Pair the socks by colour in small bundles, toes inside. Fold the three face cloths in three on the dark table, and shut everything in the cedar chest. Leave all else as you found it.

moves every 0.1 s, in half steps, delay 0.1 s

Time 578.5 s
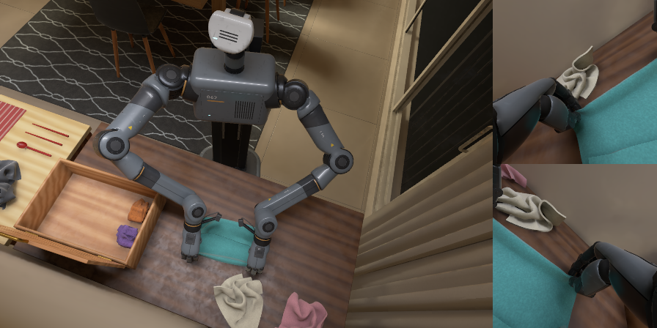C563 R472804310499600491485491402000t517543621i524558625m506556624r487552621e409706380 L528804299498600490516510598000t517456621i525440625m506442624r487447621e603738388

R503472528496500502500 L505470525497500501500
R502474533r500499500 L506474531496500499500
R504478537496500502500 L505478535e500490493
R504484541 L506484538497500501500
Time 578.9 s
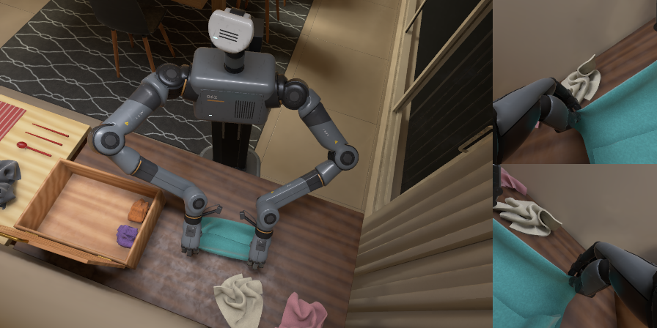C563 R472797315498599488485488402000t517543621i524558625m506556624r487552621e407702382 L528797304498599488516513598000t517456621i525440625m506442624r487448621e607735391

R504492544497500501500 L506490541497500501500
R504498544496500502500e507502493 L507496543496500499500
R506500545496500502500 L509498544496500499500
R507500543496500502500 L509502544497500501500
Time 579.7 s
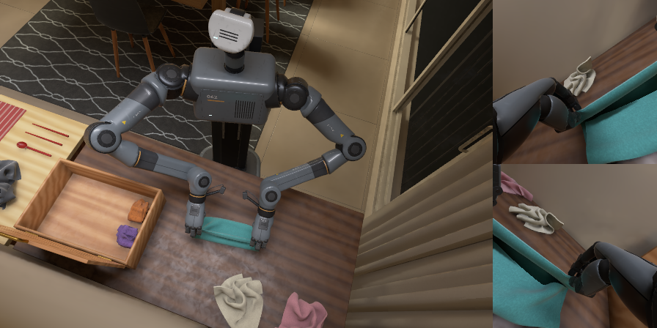C563 R475795333497598481484481403000t517543621i524558625m506556624r487551621e404705384 L531795322497598481515519597000t517456621i525440625m506442624r487448621e616735403

R504526537 L506524538497500501500
R504526534 L507526536
R505526532 L506528531e490512493
R503524528 L504526527e489510488
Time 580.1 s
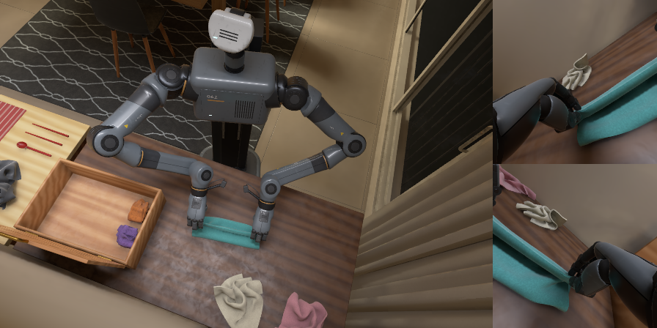C563 R476800340497598479484479403000t516543621i524558625m506556624r487551621e405709383 L531799329496598480515521597000t517456621i525440625m506442624r487448621e617737407

R501520520 L504520519
R501514513 L503514514
hold
R499504504
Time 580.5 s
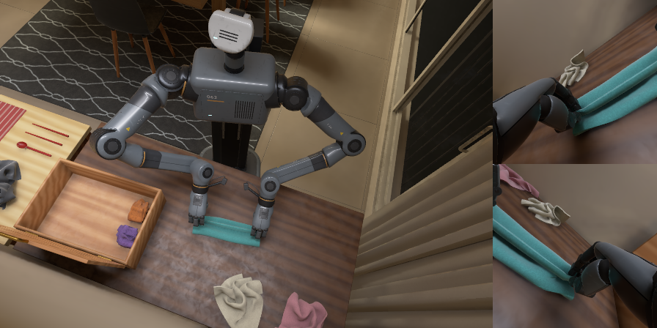C563 R476803343498598480484479403000t516543621i524558625m506556624r487551621e405712383 L532803332496598480515521597000t517456621i525440625m506442624r487448621e617738408

hold
R499504504499500502500
hold
R501502503
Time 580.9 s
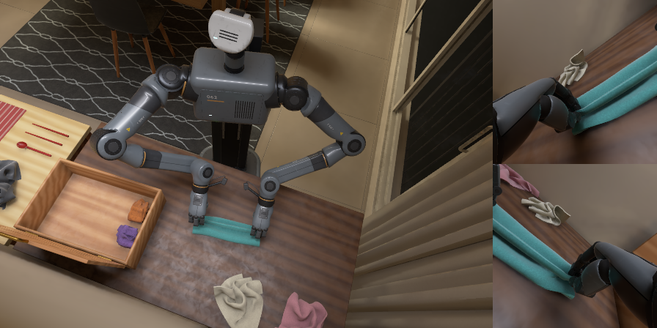C563 R476803343497598479484479404000t516543621i524558625m506556624r487551621e405712383 L532803332496598480515520597000t517456621i525440625m506442624r487448621e617738408

hold
hold
hold
R501502503
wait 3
R500504507t504520491i499483493m500493497r500501500 L503504507t503481491i499517494m500508497r500499500
R500504510t502508497i499492497m500498499r500505500 L503504509t501494498i499509497m500503499r500495500
R502504511t501494501i500501499m500503500r499507500 L502504511t500508502i500501499m500498500r499492500
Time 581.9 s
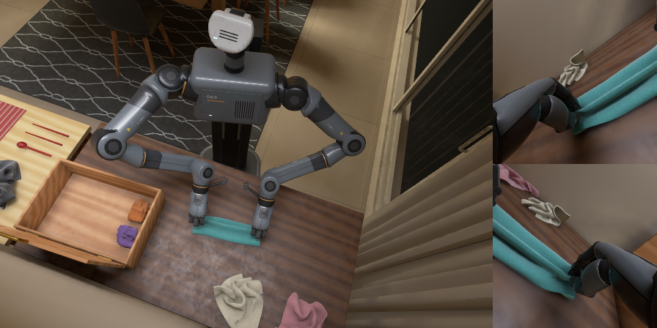C563 R476803343497598479484479404000t517543621i524558625m506557624r487552621e405712383 L532803332496598480515520597000t517456621i525440625m506442624r487447621e618738408

R502504511t500491503i500502500m500503501r499508500 L502504511t500510502i500500499
R502504511t500487502i501505500m500506500r499508500 L504504512t499514502i500496500m500495500r499494500
R502504511m500504500r500505500 L504504512t499508501i500497500m500497500r500497500
R502504511t500493500i501505500m500505500r500505500 L502504511t500506500i500495500m500495500r500495500
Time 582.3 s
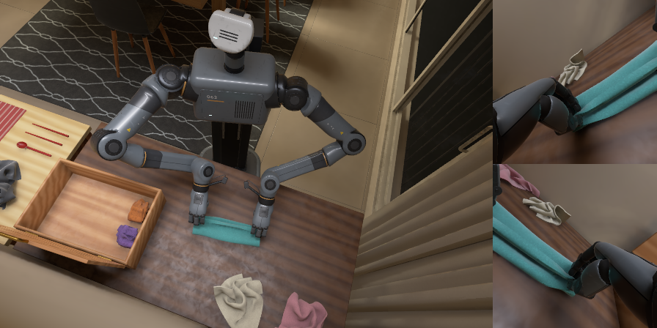C563 R476803345497598479484479404013t517532623i525561625m506562624r486562621e406713383 L532803334496598480515521597013t517468623i525438624m506439624r486439621e618738410

R502504511t500498500i500502500m500502500r500502500 L500504510t500502500i500498500m500497500r500497500
R502504511t500497500i500505500m500505500r500505500 L503504509t500504500i500495500m500495500r500495500
R501504513 L502502511r500496500
R500502514504500501500e506490494 L503502514503500499500
